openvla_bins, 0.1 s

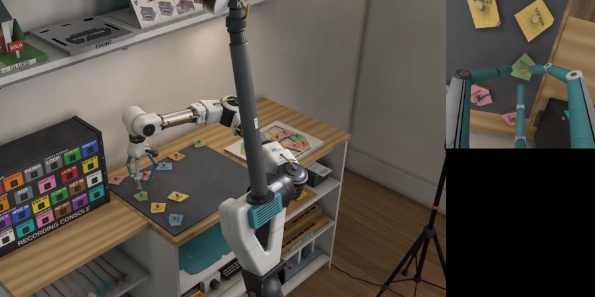R -312 140 2162, 1 85 53, -89 24 -38, 34, tips 0 -24 200, 20 12 200, -20 11 200. Base. Camera 1332, 0 -85 -53

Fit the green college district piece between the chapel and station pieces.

128 128 128 128 128 128 50 128 128 128 128 128 128 128 128 128 128 128 128
